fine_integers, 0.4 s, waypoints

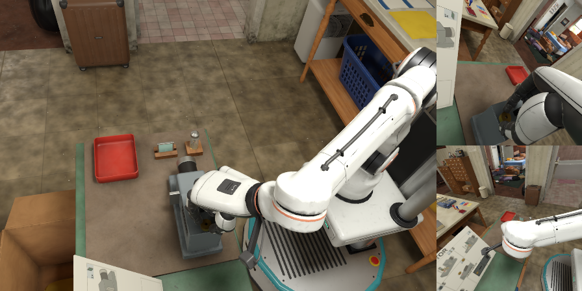R 619 142 174, 3 -5 -100, 63 -78 6, 5, tips 19 47 176, 25 85 178, 9 61 97, -14 57 87, -30 57 78. Base. Camera 760 455 893, -25 -57 -78, -96 26 11
61852,14170,17374,29042,10292,197,502,1923,4697,17641,2531,8509,17818,904,6149,9662,-1356,5695,8657,-2965,5696,7804,0,0,0

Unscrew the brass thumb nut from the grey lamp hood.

61910,14101,17410,24928,18309,635,0,2591,7880,16450,2766,5484,16532,905,6162,9151,-1449,5840,8131,-2972,5844,7398,-20,0,0
